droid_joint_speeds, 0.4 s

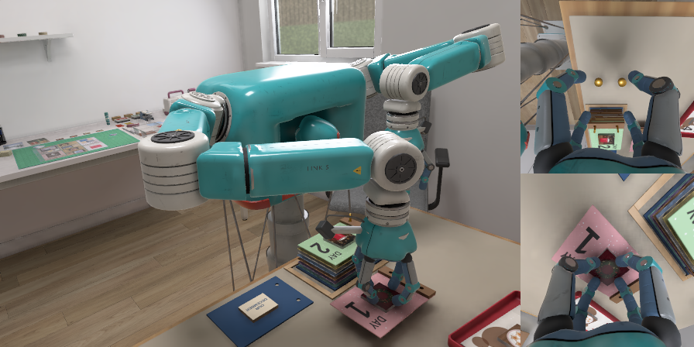R joints 79 55 -70 97 90 -88 -32, 488 -225 913, 0 -1 -100, 0 100 -1, 34, tips 0 -22 122, 25 0 123, 0 25 122, -25 0 123. L joints 104 33 -80 109 -77 82 142, 351 17 974, 1 0 -100, 70 71 1, 79, tips 0 46 124, 46 0 123, 0 -47 123, -47 0 123. Torso joints 402. Base. Camera 780 -653 1308, -76 55 -36, 61 79 -8

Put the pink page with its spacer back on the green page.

[0.20, 0.15, 0.06, 0.36, 0.23, -0.13, 0.29, 0.85, 0.000, 0.000, 0.000, 0.000, 0.000, 0.000, 0.000, 0.000, 0.000, 0.000, 0.000, 0.000, 0.00, 0.00, 0.00, 0.00, 0.00, 0.00, 0.00, 0.37, 0.000, 0.000, 0.000, 0.000, 0.000, 0.000, 0.000, 0.000, 0.000, 0.000, 0.000, 0.000, -0.002, 0.000, 0.000, 0.000]
